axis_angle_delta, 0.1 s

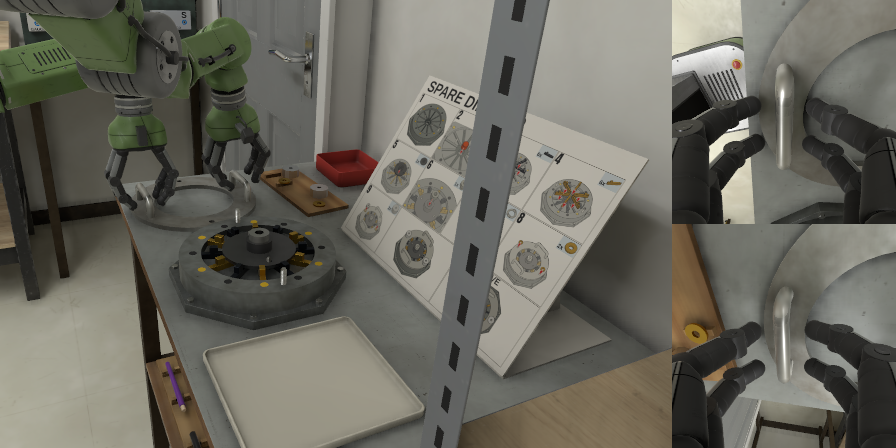R 544 132 44, 17 8 -98, -96 24 -15, 34, tips 18 -25 146, 18 25 147, -18 26 147, -18 -25 146. L 371 174 30, -2 -10 -99, 97 -26 0, 36, tips 18 25 146, 18 -27 147, -18 -25 147, -18 25 147. Base. Camera -61 -736 472, 64 63 -44, 72 -69 6

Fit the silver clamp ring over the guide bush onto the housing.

right position: 0.1 0.1 -0.6; rotation: 0.68 -0.73 -0.11 0.1; gripper: 3.4; index: 0.0 0.0 -0.1; middle: 0.0 0.0 0.0; ring: 0.0 -0.1 0.0
left position: 0.0 0.2 0.4; rotation: -0.95 0.06 0.29 1.7; gripper: 3.4; thumb: 0.0 0.0 0.1; index: 0.0 0.1 0.0; middle: 0.0 0.0 -0.1; ring: 0.0 0.0 0.0
base: 0.0 0.0 0.0
